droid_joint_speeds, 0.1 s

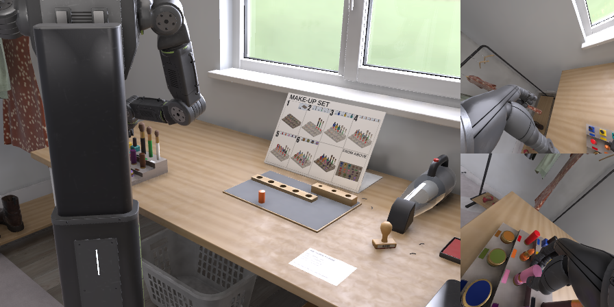R joints 14 14 -46 85 2 -50 27, 478 -40 858, 1 -1 -100, 93 38 1, 15, tips 12 25 104, 20 53 105, 5 52 106, -8 36 48, -18 35 43. L joints 131 25 -112 102 88 -69 77, 546 31 1351, 0 0 -100, -100 0 0, 81, tips 13 10 103, 18 -89 104, 3 -90 105, -11 -90 102, -24 -88 86. Torso joints 918. Base. Camera -1330 -223 1511, 92 -12 -36, -13 -99 0

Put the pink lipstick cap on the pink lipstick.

[0.00, -0.02, 0.00, -0.09, -0.02, 0.08, 0.00, 1.00, 0.000, 0.000, 0.000, 0.000, 0.000, 0.000, 0.000, 0.000, 0.000, 0.000, 0.000, 0.000, 0.000, 0.000, 0.000, 0.00, 0.00, 0.00, 0.00, 0.00, 0.00, 0.00, 0.00, 0.000, 0.000, 0.000, 0.000, 0.000, 0.000, 0.000, 0.000, 0.000, 0.000, 0.000, 0.000, 0.000, 0.000, 0.000, 0.000, 0.000, 0.000, 0.00]
